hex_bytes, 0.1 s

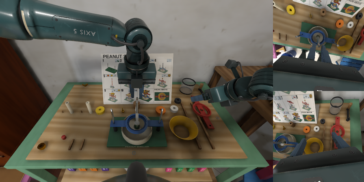R 277 328 356, -18 77 62, 96 -1 30, 87. L 1 284 321, 0 99 14, 100 0 0, 18. Base. Head 0 40. Camera 549, 0 64 77, 100 0 0

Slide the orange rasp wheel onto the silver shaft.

8017E187F8837BD7646107F97427D17EB844824D4F800800800800800
